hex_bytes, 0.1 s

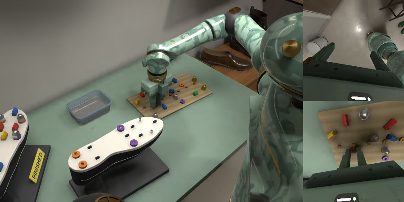R 32 767 868, 0 100 -1, 74 1 67, 20. L 43 487 -128, 0 100 0, 23 0 97, 110. Base. Camera 787, 1 66 75, 100 -2 0

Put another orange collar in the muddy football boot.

8027FE7CD800800800FFF800800800800800800000800800800
